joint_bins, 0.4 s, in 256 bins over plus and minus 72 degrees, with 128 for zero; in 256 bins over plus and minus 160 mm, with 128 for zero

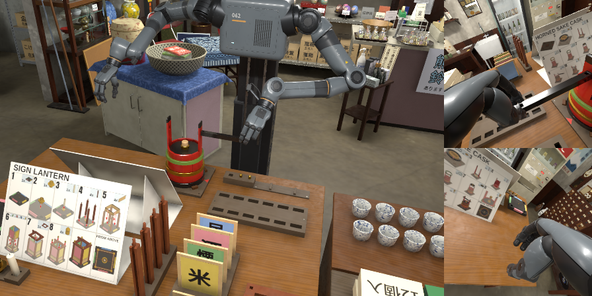R joints -51 65 23 120 46 -41 35, 364 -559 277, 0 0 -100, 94 -34 0, 38, tips 17 19 123, 26 74 125, 6 74 124, -13 40 67. L joints 10 50 -54 128 2 -59 82, 455 72 245, 5 -32 -95, -100 -2 -5, 7, tips 17 -32 123, 24 -56 125, 6 -56 124, -14 -43 56. Torso joints 872. Base. Camera 1661 328 938, -82 -23 -51, -29 96 4

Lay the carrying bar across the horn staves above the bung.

128 128 128 128 128 128 128 102 128 128 128 128 128 128 128 128 128 128 128 128 132 120 124 125 125 122 128 0 128 128 128 128 128 128 128 128 128 128 128 128 128 128 128 128
